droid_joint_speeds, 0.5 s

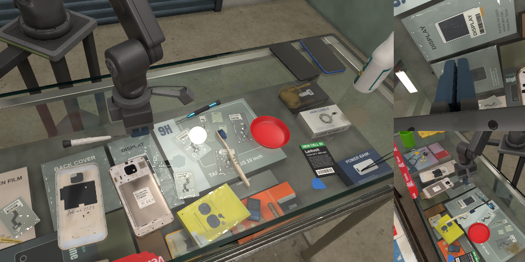R joints 23 32 103 6 43 114, 393 -205 16, 6 5 -100, 63 -77 0, 2. Camera 609 -551 537, -16 60 -79, 92 38 10

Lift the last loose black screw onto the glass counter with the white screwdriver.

[0.23, -0.02, 0.00, 0.88, -0.02, -0.86, 0.95]
